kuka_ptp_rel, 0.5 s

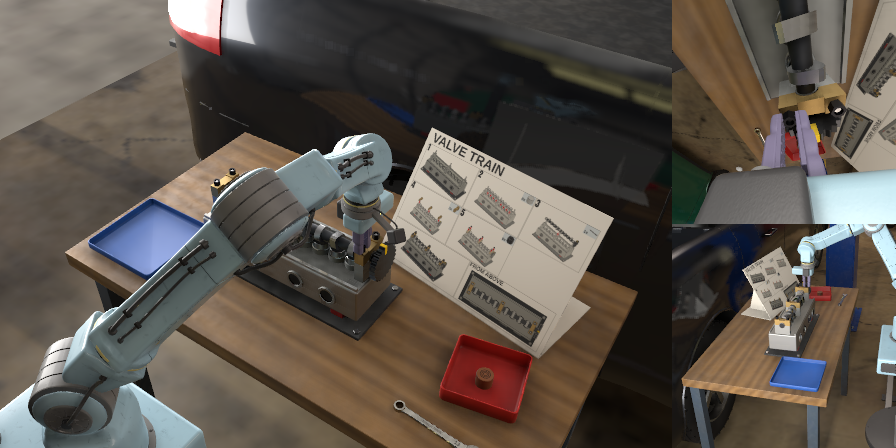R joints 52 42 55 92 -59 77 -97, 569 -165 193, 1 0 -100, 100 -4 1, 12. Torso joints 493. Base. Camera -224 -666 1030, 63 44 -64, 57 -82 0

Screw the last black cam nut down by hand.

PTP_REL {A1 -5.55, A2 -3.34, A3 -9.24, A4 -0.53, A5 7.83, A6 -3.49, A7 51.76}
GRIP(0.0)
